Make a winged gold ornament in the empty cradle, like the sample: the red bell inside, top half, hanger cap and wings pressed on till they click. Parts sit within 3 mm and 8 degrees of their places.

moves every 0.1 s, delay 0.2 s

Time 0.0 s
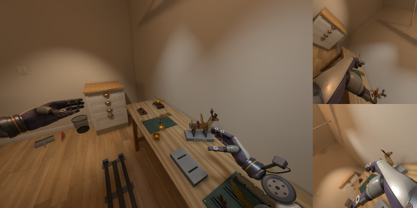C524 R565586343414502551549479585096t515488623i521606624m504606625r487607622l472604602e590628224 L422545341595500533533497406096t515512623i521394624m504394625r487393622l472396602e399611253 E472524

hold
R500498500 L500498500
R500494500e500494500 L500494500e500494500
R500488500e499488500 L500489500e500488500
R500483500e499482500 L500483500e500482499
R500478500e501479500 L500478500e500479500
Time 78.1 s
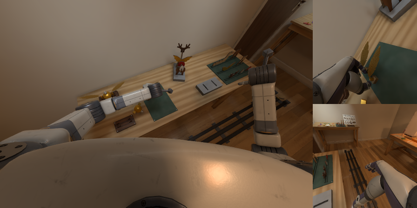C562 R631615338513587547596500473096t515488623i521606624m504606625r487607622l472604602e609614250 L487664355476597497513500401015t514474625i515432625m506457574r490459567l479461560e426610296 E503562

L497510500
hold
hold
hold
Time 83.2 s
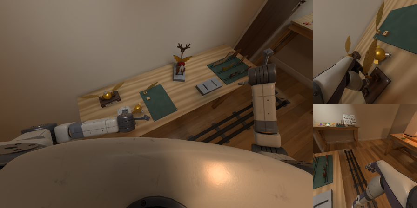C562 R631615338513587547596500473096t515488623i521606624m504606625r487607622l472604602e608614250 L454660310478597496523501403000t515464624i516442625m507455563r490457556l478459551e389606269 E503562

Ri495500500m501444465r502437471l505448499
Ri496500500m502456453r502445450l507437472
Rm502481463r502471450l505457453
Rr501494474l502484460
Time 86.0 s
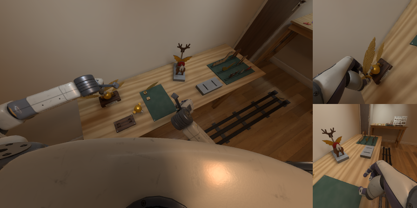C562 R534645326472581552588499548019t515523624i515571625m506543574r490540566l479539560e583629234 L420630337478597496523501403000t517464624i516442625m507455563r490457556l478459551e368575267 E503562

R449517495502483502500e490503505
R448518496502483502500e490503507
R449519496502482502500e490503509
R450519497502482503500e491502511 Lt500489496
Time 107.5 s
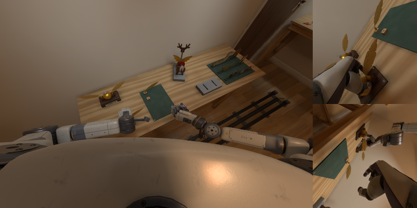C562 R532638320486526595401502484022t515521624i515573626m507543574r490540566l478539559e631587250 L454666310479598497524502403014t515474624i515432625m507458570r490459562l478461556e390607267 E503562

L500486498r500500502l500500502
L501484493r500501501
L502488489m499499502r500501501
L502495487
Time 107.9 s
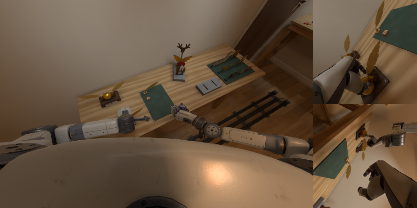C562 R532638320486526595401502484022t515521624i515573626m507543574r490540566l478539559e631587250 L454662309479598497524502403014t515474624i515432625m507458572r490459565l479461559e389607267 E503562

L502500489e500500499
hold
L501500499
hold
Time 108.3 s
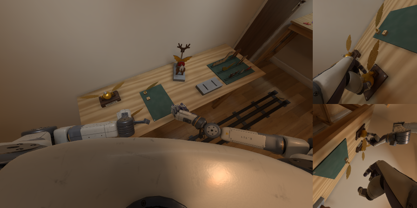C562 R532638320486526595401502484022t515521624i515573626m507543574r490540566l478539559e631587250 L455660305479598497524502403015t515474624i515432625m506457574r490460566l478461559e389607266 E503562

hold
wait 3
L500505500
L500509499
L500510499
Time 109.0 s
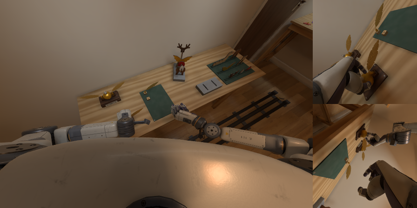C562 R532638320486526595401502484022t515521624i515573626m507543574r490540566l478539559e631587250 L455660305479598497524502403015t515474624i515432625m506457574r490460566l478461559e389607266 E503562

L500508499
L501508499
L500510498
L500510498
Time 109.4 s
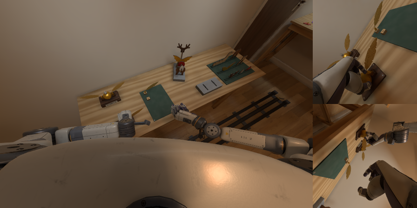C562 R532638320486526595401502484022t515521624i515573626m507543574r490540566l478539559e631587250 L455663305479598497524503403014t515474624i515432625m506457574r490460566l478461559e389608266 E503562

L500508498
L500504499
L499498499
L499493500
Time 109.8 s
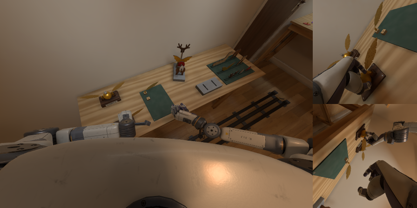C562 R532638320486526595401502484022t515521624i515573626m507543574r490540566l478539559e631587251 L455663305479598499524504403015t515474624i515432625m506457574r490460566l478461559e390608266 E503562

L499490501
L500492501
hold
hold
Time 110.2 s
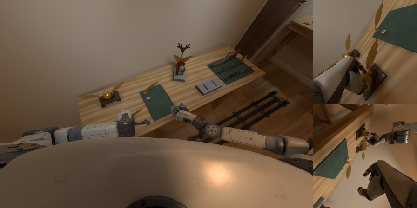C562 R532638320486526595401502484022t515521624i515573626m507543574r490540566l478539559e631587250 L455661304479598497524502403015t515474624i515432625m506457574r490460566l478461559e389607265 E503562

hold
R497502496502494496500 L500489500
R495503490504488492500 L501477502
R494506484506481487500 L504469511499499500500e505497516
R495509481507477483500 L510468523499497500500e513500525
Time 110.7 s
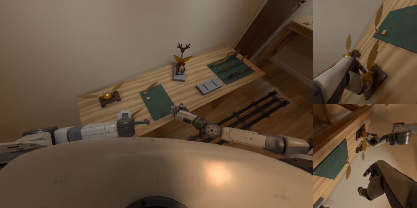C562 R531638319483526595402504482022t515521624i515573626m507543574r490540566l478539559e631587250 L455659304479598497524502403015t515474624i515432625m506457574r490460566l478461559e389607266 E503562

R499514479507475481500 L516474536499496500500e523504530
R504517479507475479500e505491498 L519482545499495501500e530506532
R510520478506475477500e505492495 L521488550500495501500e533505533
R515521478506476477500 L522491551500496501500e533502532
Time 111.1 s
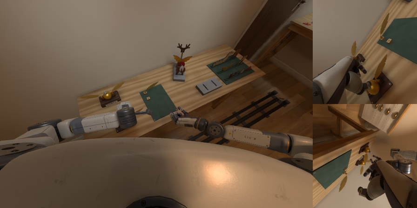C562 R529642312460523589415528455022t515521624i515573626m507543574r490540566l478539559e633582251 L459647313479598495527501404015t515474624i515432625m506457574r490460566l478461559e394607275 E503562

R521522480505477477500 L522495551500496500500e533499530
R527523483505478476500 L522498551500496500500e533497528
R533523485504478474500 L522501552500496500500e534496527
R539522487503479473500 L521504551500496500500e535495525
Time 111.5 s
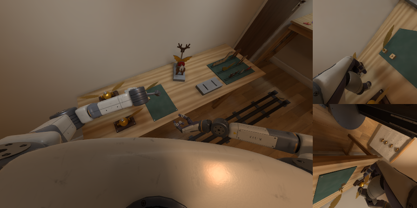C562 R534651302441532574449556435022t515521624i515573626m507543574r490540566l478539559e635578250 L467642334479597493533501406015t515474624i515432625m506457574r490460566l478461559e408608288 E503562

R544520490503481473500 L521509551500496500500e536494523
R548517492503482472500 L520514549500496500500e537493520
R551514495503483472500 L516524543500496500500e535495515
R554511498502485472500 L512532535500496500500
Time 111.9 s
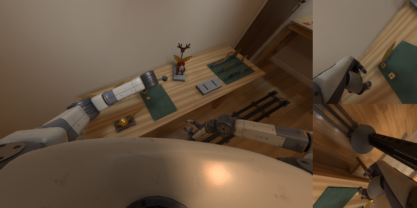C562 R549660296437552557495571430022t515521624i515573626m507543574r490540566l478539559e637573249 L476644355479597490539499408015t515474624i515432625m506457574r490460566l478461559e423606299 E503562

R554506500502487473500 L505534520501497501500
R553502501501488473500 L499529507
R553497503501490473500 L497518500
R553494504501491473500 L498507499
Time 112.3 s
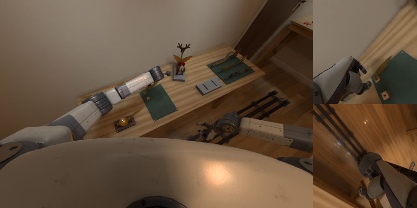C562 R572666294450573546538567436022t515521624i515573626m507543574r490540566l478539559e638569247 L482655370479597488544499410015t515474624i515432625m506457574r490460566l478461559e436605303 E503562

R553490505501492474500
R552487505501493475500
R551482505501495474500
R549479505501496474500
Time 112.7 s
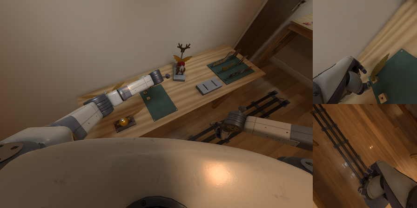C562 R595664295474587542569547445022t515521624i515573626m507543574r490540566l478539559e640565245 L481660370478597489544500410015t515474624i515432625m506457574r490460566l478461559e436606302 E503562

R546476505501497475500
R542475504501497477500
R535477503501498480500
R526481502500499484500
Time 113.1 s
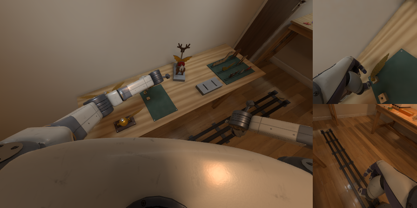C562 R617656297503591542585520451022t515521624i515573626m507543574r490540566l478539559e641562243 L481660370478597489544500410015t515474624i515432625m506457574r490460566l478461559e436606302 E503562

R514489501500500491500
R505496500
hold
hold
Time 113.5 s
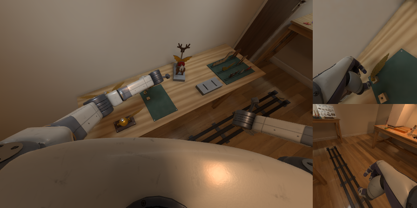C562 R629648298522588542588501453022t515521624i515573626m507543574r490540566l478539559e641561242 L481660370478597489544500410015t515474624i515432625m506457574r490460566l478461559e436606302 E503562

hold
L498506499
L496512498500499500500
L495517497
L496518498
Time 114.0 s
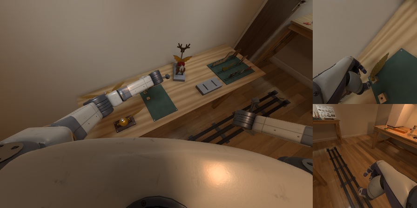C562 R629648298523588543588501452022t515521624i515573626m507543574r490540566l478539559e641560242 L480661370478597489544500410015t515474624i515432625m506457574r490460566l478461559e436606302 E503562

L497518498
L497515498
L498509499
hold
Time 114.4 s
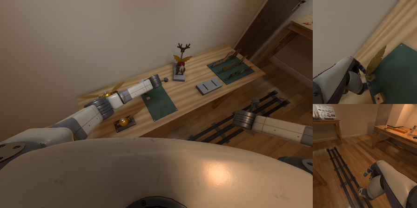C562 R629648298523588543588501452022t515521624i515573626m507543574r490540566l478539559e641561242 L479668369478597489545500411015t515474624i515432625m506457574r490460566l478461559e436609300 E503562

hold
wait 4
Lt500495500i500505500
hold
Li500505500
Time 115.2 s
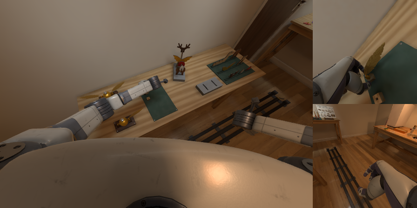C562 R629648298523588543588501452022t515521624i515573626m507543574r490540566l478539559e641561242 L478670369478597489545500411015t515474624i515432625m506457574r490460566l478461559e436609299 E503562

Lt500496500i501505500
Lt500496500i501505500
Lt500496500i501505500
Lt500496500i500505500
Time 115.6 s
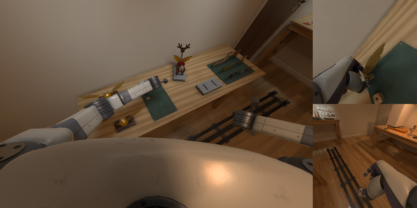C562 R629648298523588543588501452022t515521624i515573626m507543574r490540566l478539559e641561242 L478670369478597489545500411006t515468624i516438626m506457574r490460566l478461559e436609299 E503562

Lt500496500i500505500
Lt500498499i500503499
Lt500494498i501507497m500500499r500500499l501500499
Lt501490496i502511495m500500497r500500497l501500497
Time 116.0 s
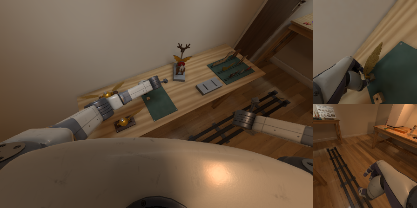C562 R629648298523588543588501452022t515521624i515573626m507543574r490540566l478539559e641561242 L478670369478597489545500411001t515466625i516441626m506457574r490460566l478461559e436609299 E503562

Lt501489496
Lt501489496i502511496m500500497r500500497
Lm500500497r500500497l501499498
Lm500500497l501499498
